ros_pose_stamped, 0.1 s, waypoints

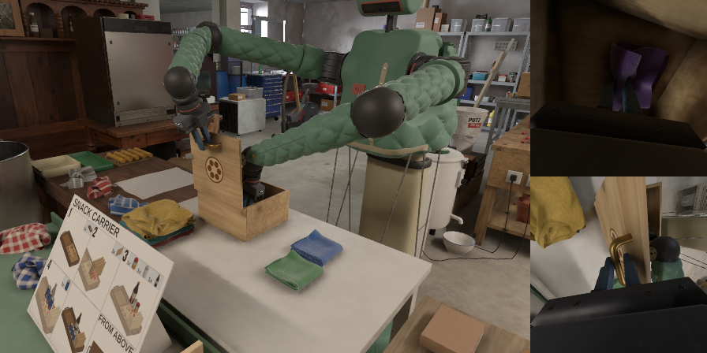R 785 -147 324, -38 -6 -92, -92 -12 38, 18. L 628 -145 52, 3 -18 -98, 15 -97 18, 15. Camera 1326 798 616, -60 -72 -35, -77 63 2
right_pose: {position: {x: 0.7850, y: -0.1467, z: 0.3237}, orientation: {x: 0.739, y: -0.645, z: -0.126, w: 0.147}}
right_gripper: {position: 0.0178}
left_pose: {position: {x: 0.6276, y: -0.1455, z: 0.0518}, orientation: {x: 0.993, y: 0.074, z: 0.006, w: 0.090}}
left_gripper: {position: 0.0155}

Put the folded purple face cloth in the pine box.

right_pose: {position: {x: 0.7848, y: -0.1469, z: 0.3237}, orientation: {x: 0.739, y: -0.646, z: -0.122, w: 0.145}}
left_pose: {position: {x: 0.6273, y: -0.1457, z: 0.0519}, orientation: {x: 0.993, y: 0.073, z: 0.006, w: 0.092}}
left_gripper: {position: 0.0089}
